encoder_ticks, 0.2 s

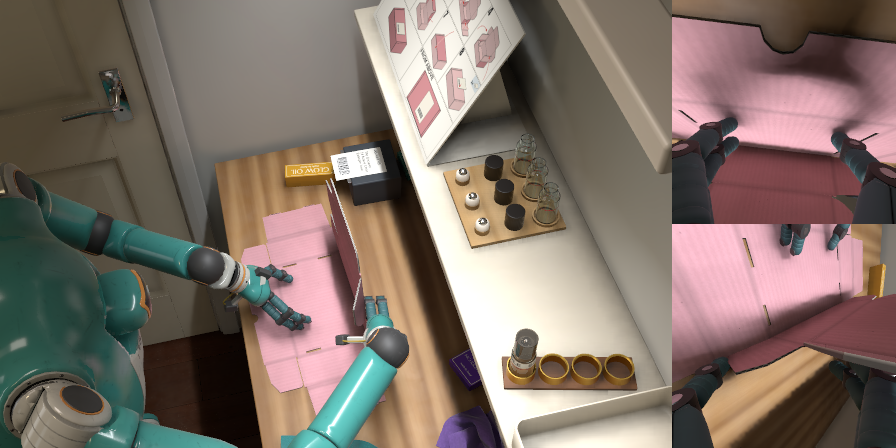R joints 56 38 -42 72 85 -62 -42, 570 -90 63, 16 60 -78, 31 72 62, 109, tips 0 -68 143, 12 58 146, -12 58 147. L joints 26 24 -41 113 2 -77 -42, 461 77 22, 64 -13 -75, 13 99 -6, 102, tips 0 61 145, 12 -58 147, -12 -58 147. Torso joints 479. Base. Camera 209 -948 1595, 21 58 -79, 91 -40 -6
2685,2475,1565,2866,3011,1340,1575,109,0,-68,143,12,58,146,-12,58,147,2345,2319,1584,3339,2074,1170,1575,102,0,61,145,12,-58,147,-12,-58,147,479,0,0,2048

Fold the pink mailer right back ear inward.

2692,2432,1610,2766,3080,1369,1373,96,0,-57,146,12,58,146,-12,58,147,2348,2313,1574,3315,2065,1170,1574,107,0,62,145,12,-65,145,-12,-58,146,478,0,0,2048
